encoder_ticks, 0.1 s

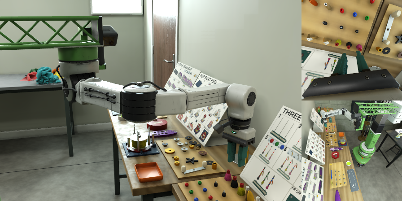R joints 78 93 -93 97 93 -87 2, 788 -347 101, 0 0 -100, -29 96 0, 30. Torso joints 326. Base. Camera 208 -1071 564, 34 90 -27, 94 -35 -1
2935,3105,990,3146,3102,1062,2067,30,326,0,0,2048

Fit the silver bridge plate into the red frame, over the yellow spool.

2932,3105,992,3163,3102,1061,2081,30,326,0,0,2048
